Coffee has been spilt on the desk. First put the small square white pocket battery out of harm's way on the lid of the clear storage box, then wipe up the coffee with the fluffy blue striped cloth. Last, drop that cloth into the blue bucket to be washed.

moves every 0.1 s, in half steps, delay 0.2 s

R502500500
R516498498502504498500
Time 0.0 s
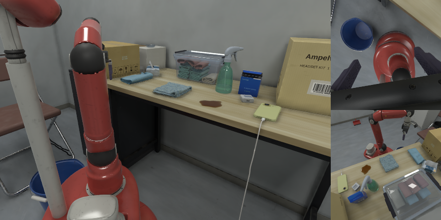C524 R422563483500600500599500514110e444525402

R537496494504510496497
R566494490507520495500
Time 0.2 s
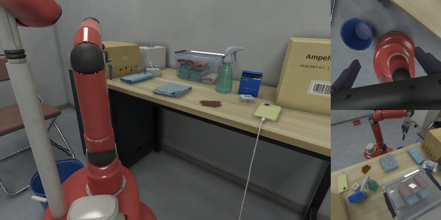C524 R422563483500600500599500514110e444525402

R590492486509528493500
R605490484509532489500
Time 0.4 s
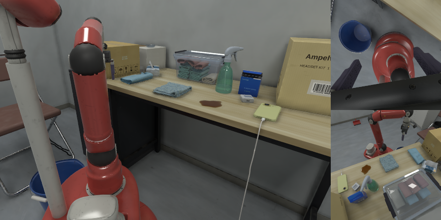C524 R427563483502600502600498509107e444526400

R609490483509534489496
R611490485511534489500
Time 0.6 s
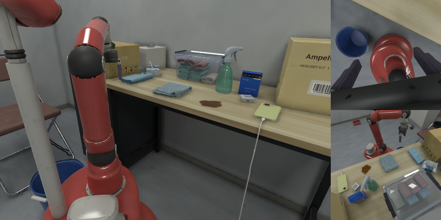C524 R437562481505600505600495497107e445526396

R613490483512534487497
R613490483512534487500
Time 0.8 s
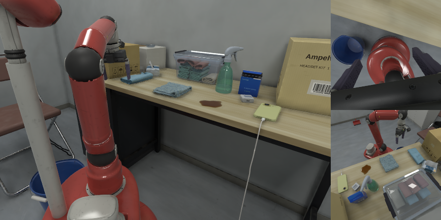C524 R449561479510599508598491484103e445527392

R613490483511534489500
R611490483511534489500
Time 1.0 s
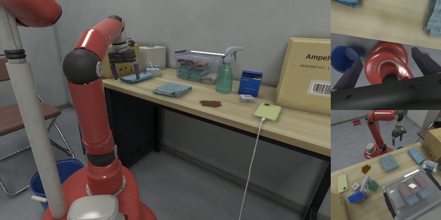C524 R461560477516598511595488472100e444528389

R613490483510534487496
R613490483510534487500
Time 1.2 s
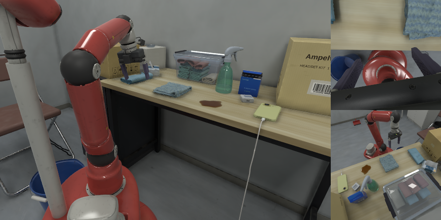C524 R473559476520597513590486459100e443529388

R613490483512536487500
R611490483512536487500
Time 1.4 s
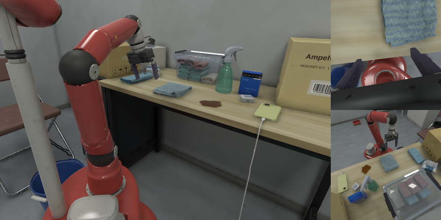C524 R485558474526596513584484448096e442528388

R611490483512534487496
R613488483512534487500
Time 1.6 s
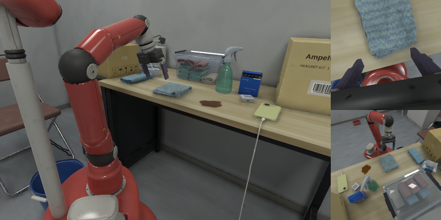C524 R497557471532594513575483436096e441528389

R613488483512534487497
R611488483510534487500
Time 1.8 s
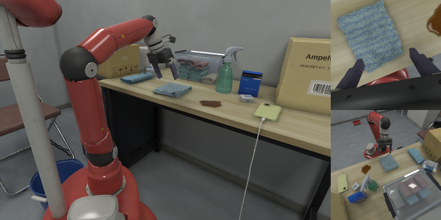C524 R508556469537592513566483427092e441527392

R611490483510534487500
R611490483512534487500
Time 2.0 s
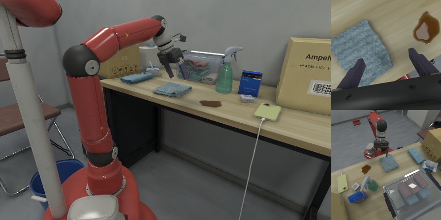C524 R521554467543590511555484418089e441526396

R613492481512534487496
R611496481512534487500
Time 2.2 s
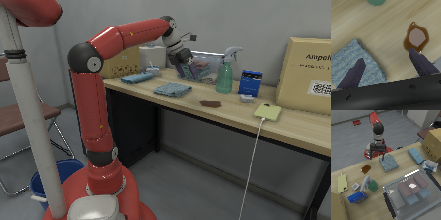C524 R532553465548588509544485411089e442525402

R609502483512534487500
R607508482512536487500
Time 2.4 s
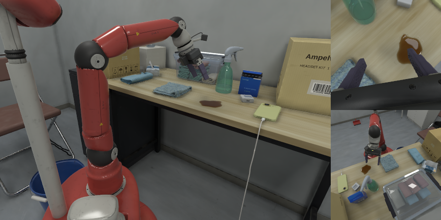C524 R544553463552585506532487406085e444524409

R605516482512536487496
R601522484512532487500
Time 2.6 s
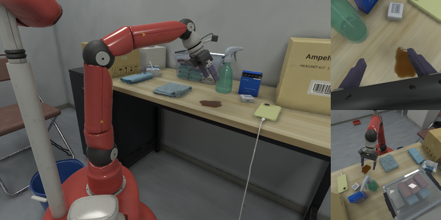C524 R556553461556583503519490402085e447524417

R595526483509530489500
R578526487507526491500
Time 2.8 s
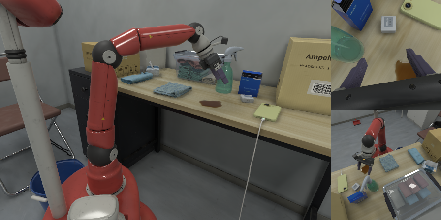C524 R567555458559580498505494400081e451525426

R555522492507518493500
R529510495505510495500
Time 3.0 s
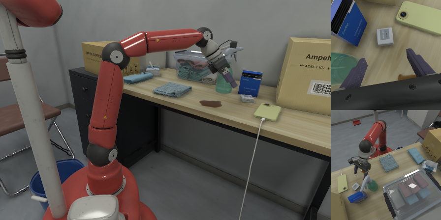C524 R577558456562579494494497400081e457527434

R510502497
hold
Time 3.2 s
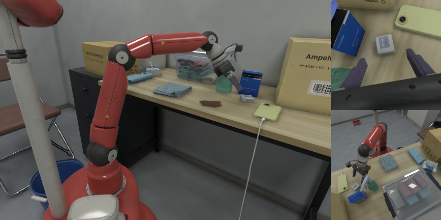C524 R582560456563577492489499401081e461529439

hold
hold
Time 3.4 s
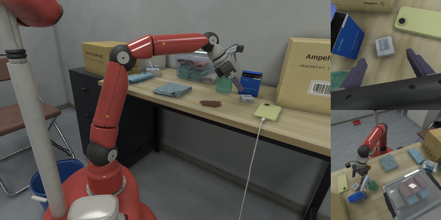C524 R582560456563577492488500401081e462530440

hold
hold
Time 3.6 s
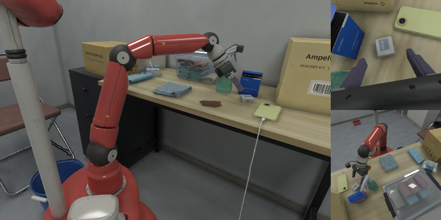C524 R582561456563577492488500401081e462530440

R496498500
R496496500
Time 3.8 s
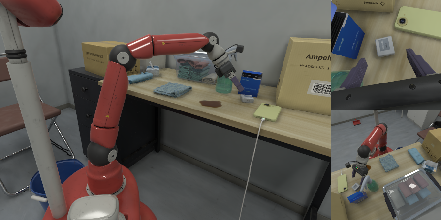C524 R582561456563577492488500401081e462530440

hold
hold
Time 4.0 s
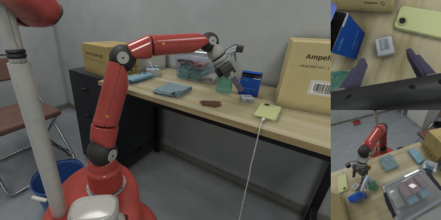C524 R582561456563577492488500401081e462530440

R500500500500500498497
R512508499499500494500
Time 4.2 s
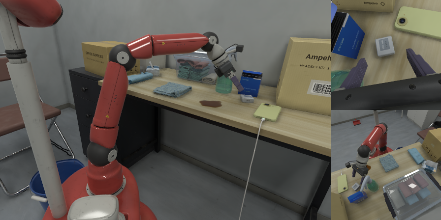C524 R582560456563577492488500401081e462530439

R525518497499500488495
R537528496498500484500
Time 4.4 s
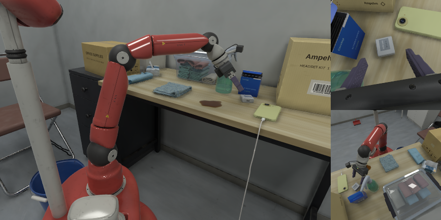C524 R583561456564576492488500401078e461530439

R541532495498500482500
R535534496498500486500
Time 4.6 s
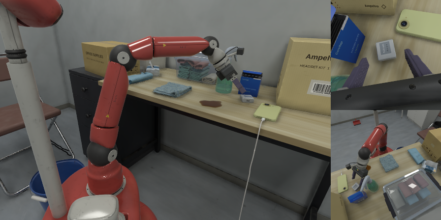C524 R586563456568573492488500401074e462530440

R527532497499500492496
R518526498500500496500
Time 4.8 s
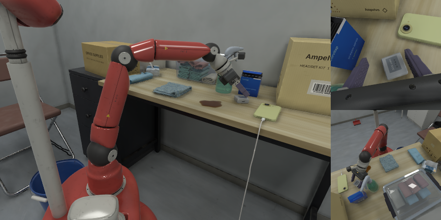C524 R591567455572568491488500401074e463531442

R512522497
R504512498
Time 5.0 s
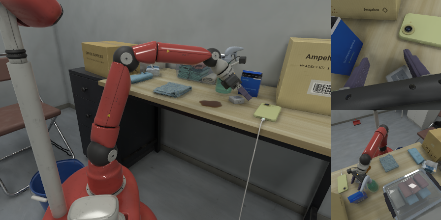C524 R593571455574567491488500401070e464531443

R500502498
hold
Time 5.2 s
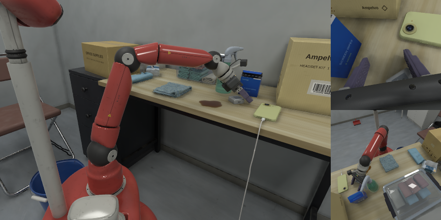C524 R595573455574567491488500401070e465532444

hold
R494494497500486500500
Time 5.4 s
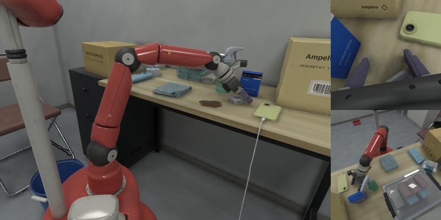C524 R595573455574567491488500401070e465532444

R491488495500472500500
R487484492500466500500
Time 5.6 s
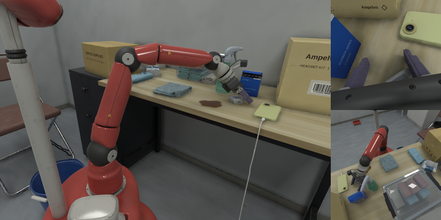C524 R595573455574567492489500401070e465532444

R484488496500466500500
R479492493502474500500
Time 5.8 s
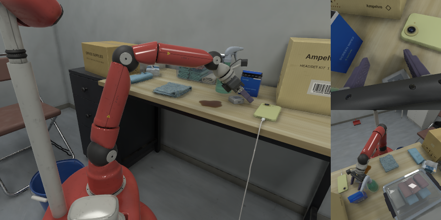C524 R593572454575567501501500400070e464530440

R471496491502482500500
R463504492500486500500
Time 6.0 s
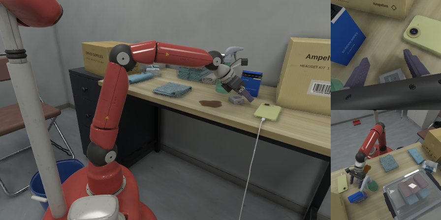C524 R592571454574567509513500401070e463529434

R459510491500490500500
R461510493500492502500
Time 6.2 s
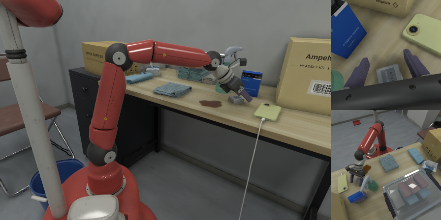C524 R589571453573567514518500402070e461527430

R468508494500492502500
R482504496
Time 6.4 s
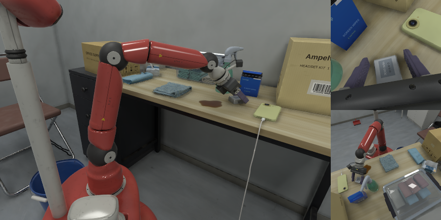C524 R584572452573567516522500402070e457526427

hold
hold
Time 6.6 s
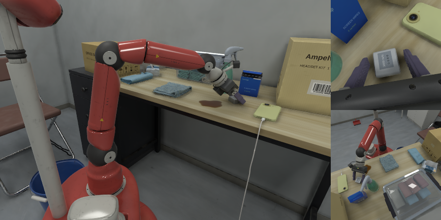C524 R581573451572567518525500403070e455526424

hold
R498498500500500500460
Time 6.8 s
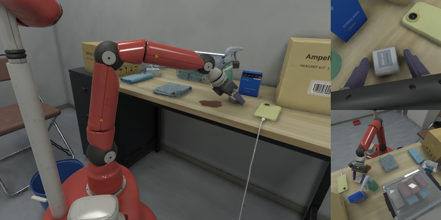C524 R581573451572567518525500403070e454525423

R498498500500500500460
R498500500500500500460
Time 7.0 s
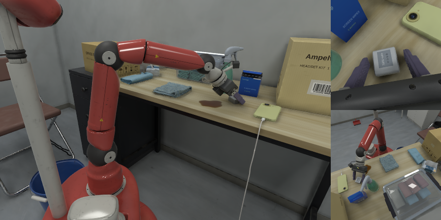C524 R581573451572567518525500403069e454525423

R498500500500500498460
R498496500500500500490
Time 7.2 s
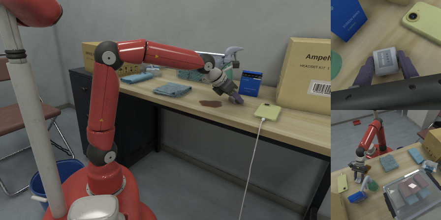C524 R581573451572567518525500403046e454525423

R494480501500500500490
R490456503500500500490
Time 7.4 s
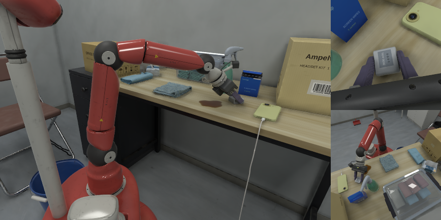C524 R581573451572567518525500403045e454525423

R473434509500496500500
R456420517500494500500
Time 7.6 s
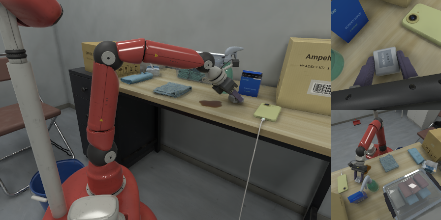C524 R580570451572567518525500403045e453525423

R436422529500490498500
R425432538500486500500
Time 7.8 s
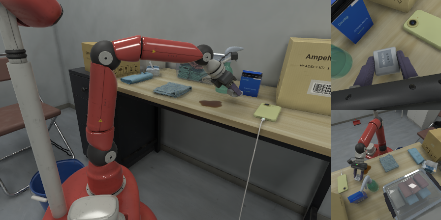C524 R577563453571567520526500404045e452525421

R422438545500484500500
R423440553500482500500
